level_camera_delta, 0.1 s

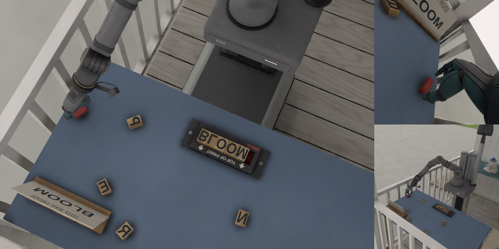R -322 1260 459, -6 99 8, -75 1 -67, 34, tips 13 7 105, 13 70 105, 5 37 62. Base. Camera 1301, -1 95 31, 100 1 0

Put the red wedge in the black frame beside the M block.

R500516500500500500494t500504500i500495500m500500500 B500500500
